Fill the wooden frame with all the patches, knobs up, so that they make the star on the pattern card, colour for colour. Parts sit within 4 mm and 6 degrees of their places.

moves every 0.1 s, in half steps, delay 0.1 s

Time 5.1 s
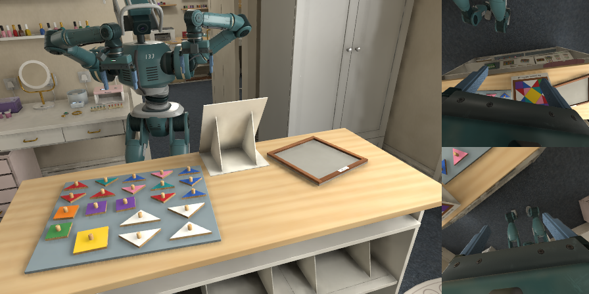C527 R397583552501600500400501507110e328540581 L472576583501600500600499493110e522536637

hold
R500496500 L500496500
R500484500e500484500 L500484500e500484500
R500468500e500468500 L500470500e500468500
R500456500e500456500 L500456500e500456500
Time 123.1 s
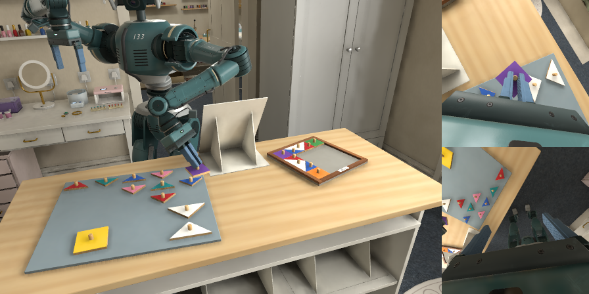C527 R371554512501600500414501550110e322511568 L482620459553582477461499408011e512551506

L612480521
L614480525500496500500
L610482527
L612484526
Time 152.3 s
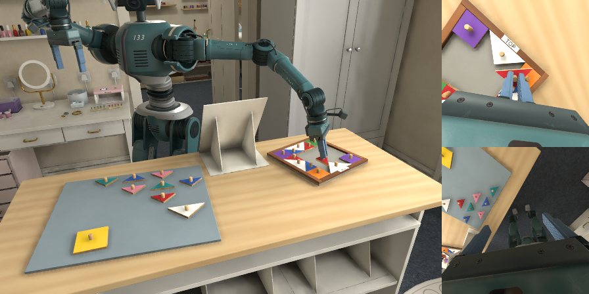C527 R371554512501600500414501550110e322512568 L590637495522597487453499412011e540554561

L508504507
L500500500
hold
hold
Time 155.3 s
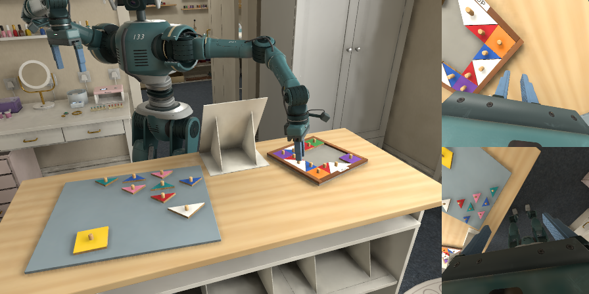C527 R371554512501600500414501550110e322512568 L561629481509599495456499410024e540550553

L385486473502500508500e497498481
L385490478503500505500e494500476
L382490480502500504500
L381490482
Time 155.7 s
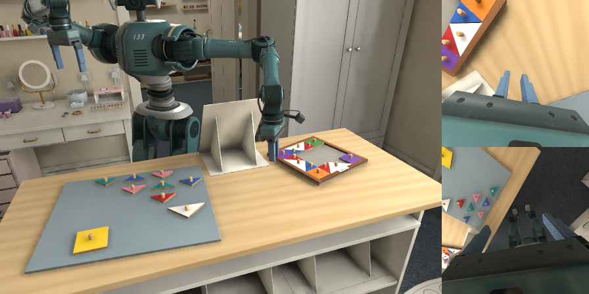C527 R371554512500600500414501550110e322512568 L541626476505600497456499410024e539550549

L385492487501500502500
L384492488
L385494489
L384494492500500500500
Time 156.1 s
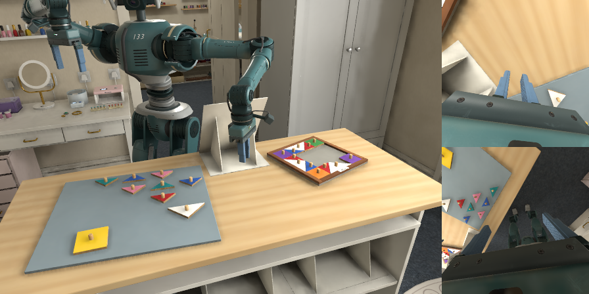C527 R371554512500600500414501550110e322512568 L513624472504600498456500410024e537549541

L382494493499500498500
L383496495
L384498496499500498500
L385500498498500496500
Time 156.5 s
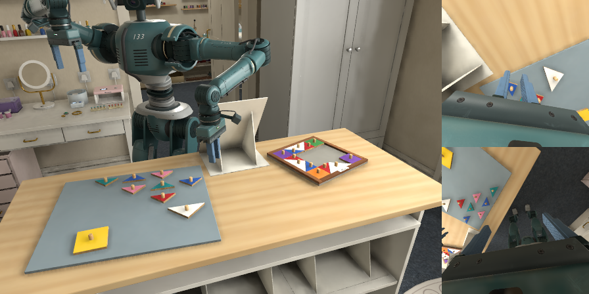C527 R371554512500600500414501550110e322512568 L489623471506600497456500410024e531549529

L383500499
L385502503498500496500e439500425
L383506504498500496500e429498422
L386510506497500495500e422500427
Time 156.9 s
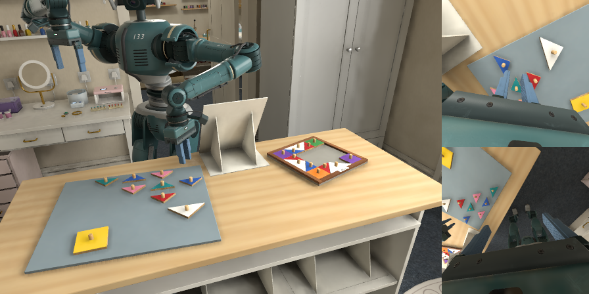C527 R371554512500600500414501550110e322511568 L465623470509600496456500410024e520550513

L387512508497500495500e413502430
L386514511497502495500e407504437
L385516512497500495500
L387522515497500495500
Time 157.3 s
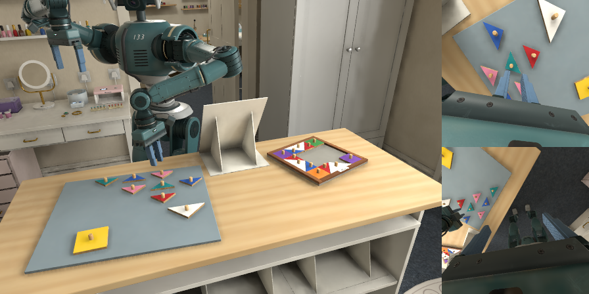C527 R371554512501600500414501550110e322512568 L441625472513599494455500410024e502550499

L390526518497500495500
L391530520495500496500
L392534521495502496500
L396538524497502495500e385522489
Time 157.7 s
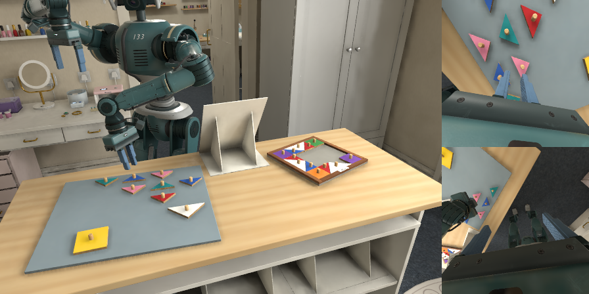C527 R371554512500600500414501550110e322512568 L418630475518598492456500410024e479555490

L401540526497500495500
L419536521497500495500
L443526516
L471514508497500499500
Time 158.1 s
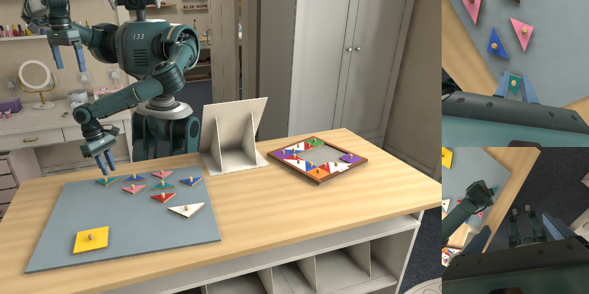C527 R371554512500600500414501550110e322512568 L399637480522597490455501411024e456560489

hold
L500500500
hold
L500502500
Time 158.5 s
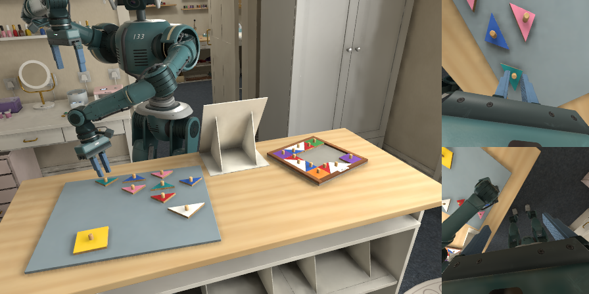C527 R371554512501600500414501550110e322512568 L394640481523597489455500410024e452561490

L500512500
L500526500
L500528500
L500522500500500500476
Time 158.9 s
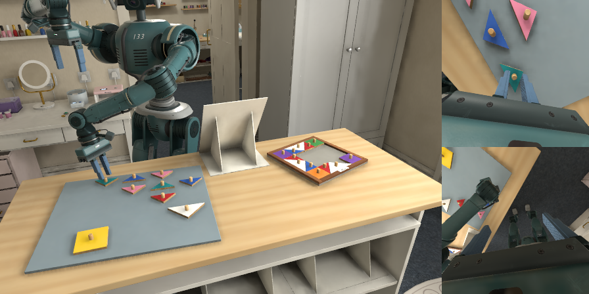C527 R371554512501600500414501550110e322512568 L393643481523597489455500410024e451563490

hold
hold
hold
L500494500
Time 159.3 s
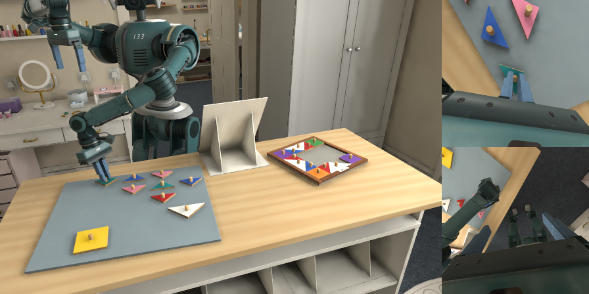C527 R371554512501600500414501550110e322512568 L393645481523597489455500411011e451564490

L500470500
L500450500
L500460500
hold
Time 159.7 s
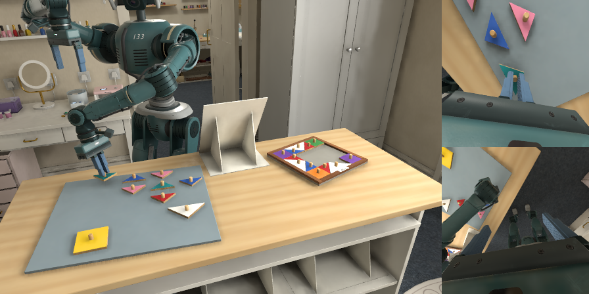C527 R371554512501600500414501550110e322512568 L393639481522597489455500411011e452561490

hold
hold
L500500500
L504498500
L528492493
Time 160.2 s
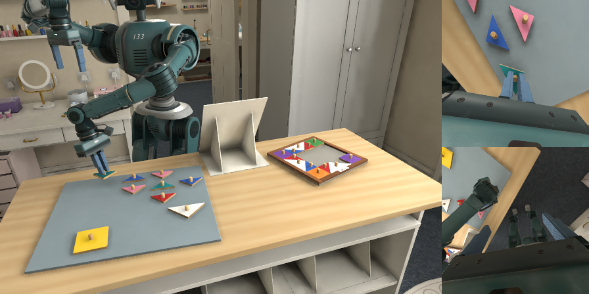C527 R371554512501600500414501550110e322512568 L394638481523597489455500411011e452561489

L557486484500502500500
L587480476
L604478474
L611478475502502499500e604472505
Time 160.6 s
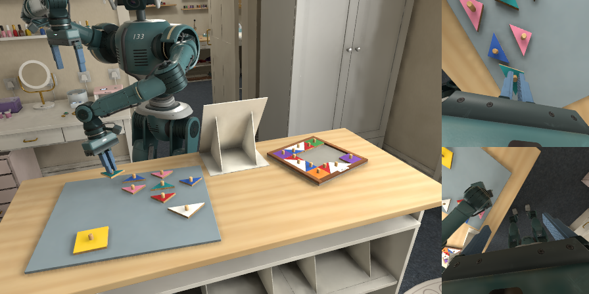C527 R371554512501600500414501550110e322512568 L404635479522597488454500411011e463558488

L612478477502504499500
L611478479
L613480480499502498500
L614484482499504498500
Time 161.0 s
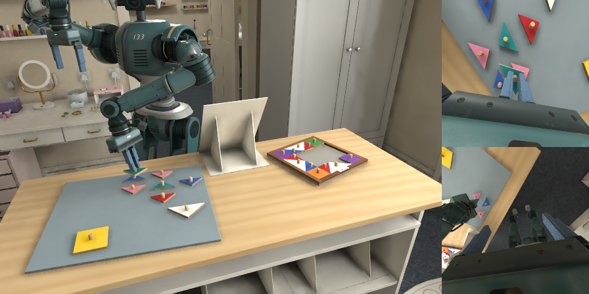C527 R371554512501600500414501550110e322512568 L427631474522597488453500412011e485553491

L615484484499506498500
L615484488500506500500
L614484491500504500500
L614486494500504500500
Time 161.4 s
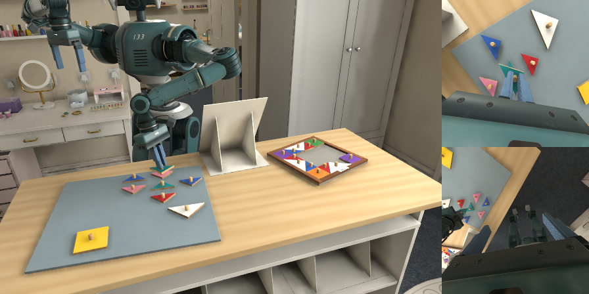C527 R371554512501600500414501550110e322512568 L448628471522597487450500413011e507551501

L614488495499506498500
L616488499499508498500
L615486502500508500500
L615488504500506500500
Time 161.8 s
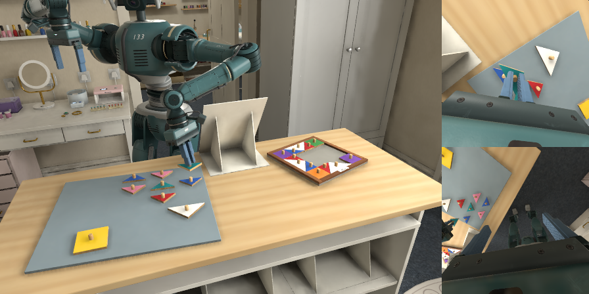C527 R371554512501600500414501550110e322512568 L472625470521597486447500415011e524550517

L615488509499506498500
L616488512499508498500e543506593
L614488516500508500500e536510592
L614488521500508500500e528506585
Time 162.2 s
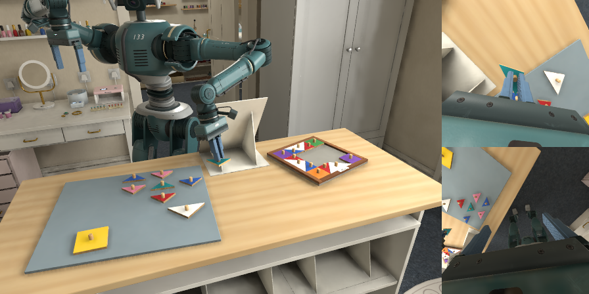C527 R371554512501600500414501550110e322512568 L496622471520597485442499418011e535550536

L613488523500508500500e521500581
L612490526499510498500e516502579
L612490530499510498500e510502573
L611492533500508500500e507502571
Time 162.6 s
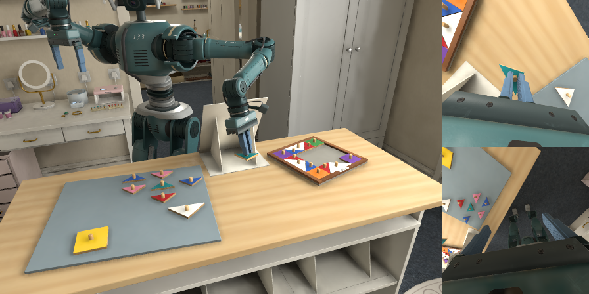C527 R371554512501600500414501550110e322512568 L522620476518597484437499423011e540551554

L610496536502508499500e503506563
L607500538500508500500
L607506542499510498500
L609514546499510498500
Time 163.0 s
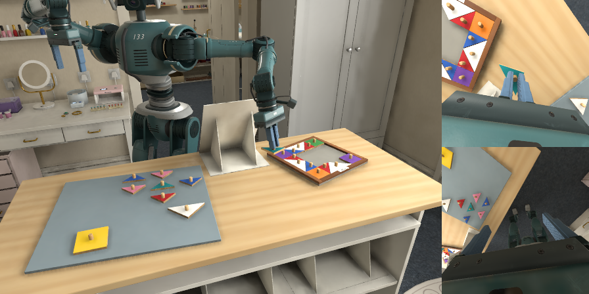C527 R371554512501600500414501550110e322512568 L545619484517597483432499427011e540552567

L606524545502508499500e497508533
L601534545502508499500e497520520
L596544543500508500500e497522515
L593554545499508498500e496524509
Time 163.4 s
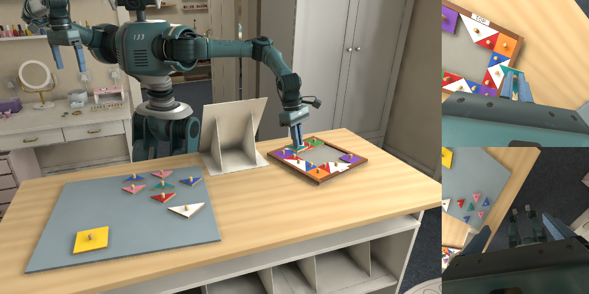C527 R371554512501600500414501550110e322512568 L567624493515597482427499431011e540554574

L585558544501508497500e498530496
L566550533e496530493
L548540523500504500500e497526490
L524522512
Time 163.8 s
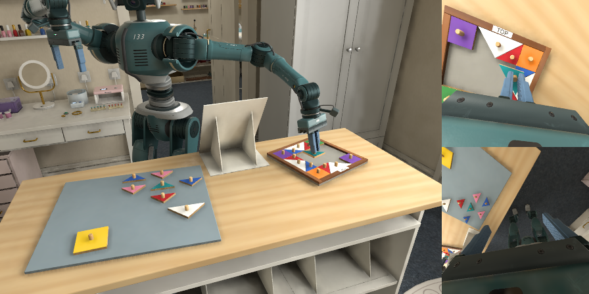C527 R371554512501600500414501550110e322512568 L584635501514597481424499435011e539560574

hold
hold
hold
L500516500
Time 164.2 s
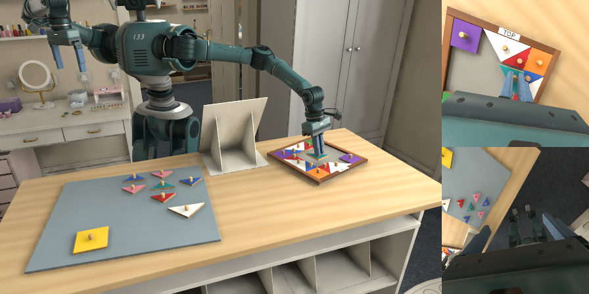C527 R371554512501600500414501550110e322512568 L587638503514597480423498436011e539561573

L500534500
L499536498
L499526498
L498516496
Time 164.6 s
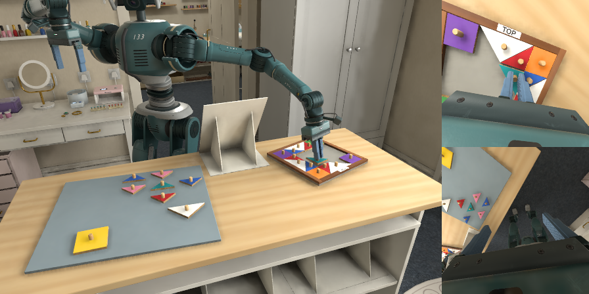C527 R371554512501600500414501550110e322512568 L587643503514597481423498436011e539564571

L499510494
L499506494
L498504496500500500513
hold
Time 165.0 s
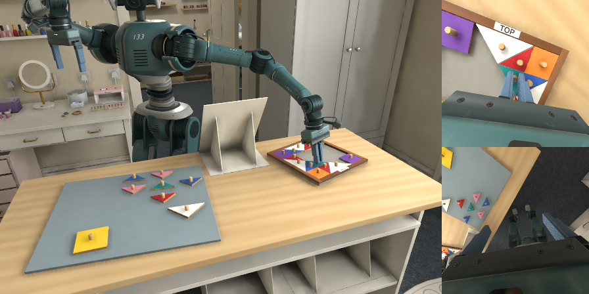C527 R371554512501600500414501550110e322512568 L587646502514597481423498436011e539565570

hold
hold
hold
hold
L500478500
